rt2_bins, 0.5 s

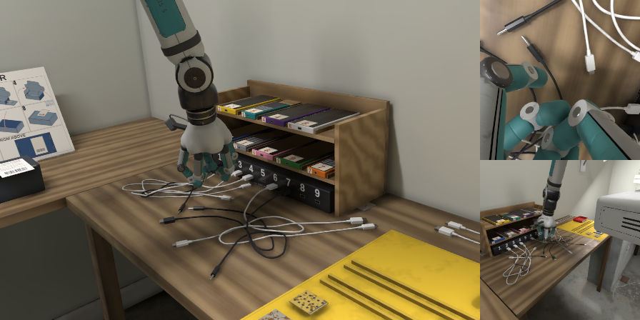R 562 81 71, 14 14 -98, 84 -54 4, 30, tips 0 -33 146, -21 7 90, 16 21 147, 10 0 116, 8 -11 115. Base. Camera 159 -779 459, 45 82 -34, 86 -50 -7

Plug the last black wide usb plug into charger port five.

0 114 131 129 125 136 192 200 128 128 128 128 128 128 128 128 128 128 128 128 128 128 128 128 128 128
